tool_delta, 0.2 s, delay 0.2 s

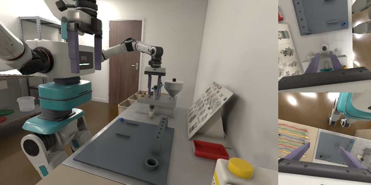R -177 47 511, 0 100 0, 23 0 97, 128. L 105 220 906, 0 100 0, -95 0 30, 43. Base. Camera 394, 1 24 97, 100 -6 0

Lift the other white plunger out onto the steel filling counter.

R500500500 L436500409500500500500
